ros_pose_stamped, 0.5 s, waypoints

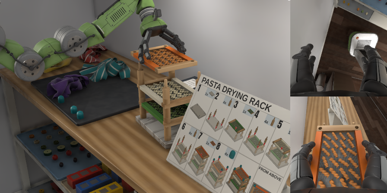R 516 -583 279, -34 -62 -70, -88 47 0, 120, tips 18 -68 147, 18 68 147, -18 80 142, -18 -80 142. L 247 437 68, 0 0 -100, 0 -100 0, 126, tips 18 74 147, 18 -74 147, -18 -74 147, -18 74 147. Base. Camera -744 -1438 803, 73 55 -41, 58 -81 -5
right_pose: {position: {x: 0.5164, y: -0.5831, z: 0.2792}, orientation: {x: 0.474, y: -0.792, z: 0.197, w: 0.331}}
right_gripper: {position: 0.1202}
right_thumb: {thumb_x: 0.0185, thumb_y: -0.0681, thumb_z: 0.1467}
right_index: {index_x: 0.0184, index_y: 0.0682, index_z: 0.1468}
right_middle: {middle_x: -0.0184, middle_y: 0.0800, middle_z: 0.1417}
right_ring: {ring_x: -0.0184, ring_y: -0.0803, ring_z: 0.1418}
left_pose: {position: {x: 0.2465, y: 0.4367, z: 0.0680}, orientation: {x: 1.000, y: 0.000, z: -0.001, w: 0.000}}
left_gripper: {position: 0.1261}
left_thumb: {thumb_x: 0.0184, thumb_y: 0.0740, thumb_z: 0.1466}
left_index: {index_x: 0.0184, index_y: -0.0741, index_z: 0.1465}
left_middle: {middle_x: -0.0184, middle_y: -0.0741, middle_z: 0.1465}
left_ring: {ring_x: -0.0184, ring_y: 0.0741, ring_z: 0.1465}
base: {forward: 0.0000, left: 0.0000, turn_left: 0.000}

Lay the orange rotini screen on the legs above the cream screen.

right_pose: {position: {x: 0.4931, y: -0.6224, z: 0.2752}, orientation: {x: 0.474, y: -0.792, z: 0.197, w: 0.330}}
right_gripper: {position: 0.1198}
right_thumb: {thumb_x: 0.0185, thumb_y: -0.0680, thumb_z: 0.1468}
right_index: {index_x: 0.0184, index_y: 0.0683, index_z: 0.1470}
right_middle: {middle_x: -0.0184, middle_y: 0.0253, middle_z: 0.1496}
right_ring: {ring_x: -0.0184, ring_y: -0.0244, ring_z: 0.1487}
left_pose: {position: {x: 0.2462, y: 0.4365, z: 0.0682}, orientation: {x: 1.000, y: 0.000, z: -0.001, w: 0.000}}
base: {forward: 0.0001, left: 0.0002, turn_left: 0.001}
